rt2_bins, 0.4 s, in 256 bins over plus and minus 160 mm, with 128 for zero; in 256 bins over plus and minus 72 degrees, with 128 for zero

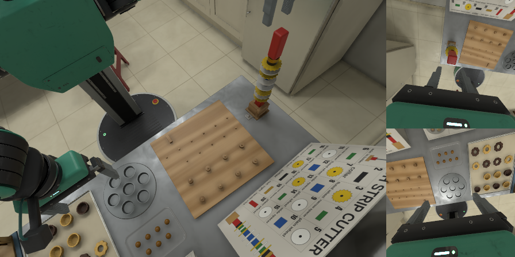R 604 -93 1046, 0 0 -100, 0 -100 0, 110. L 559 455 1148, 1 0 -100, -1 -100 0, 46. Camera 816 95 1457, -42 15 -90, 57 81 -13

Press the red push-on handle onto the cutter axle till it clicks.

0 128 128 128 128 128 128 0 75 131 136 128 128 128 149
